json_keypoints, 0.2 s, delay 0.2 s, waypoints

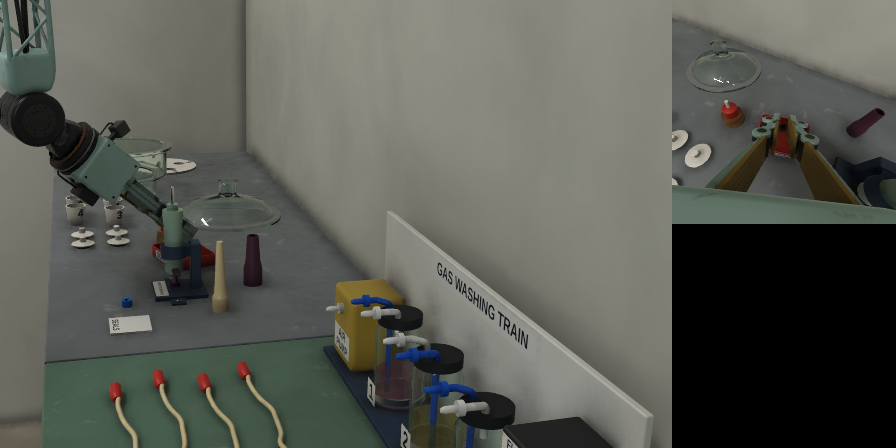R 720 -495 62, 27 -70 -66, -93 -36 0, 15. Camera -845 -320 526, 92 -27 -28, -28 -96 2
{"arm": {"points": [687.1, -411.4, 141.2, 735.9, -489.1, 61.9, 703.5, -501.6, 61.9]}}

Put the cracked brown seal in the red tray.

{"arm": {"points": [688.2, -410.8, 133.1, 733.5, -490.1, 53.8, 705.9, -500.5, 53.9]}}
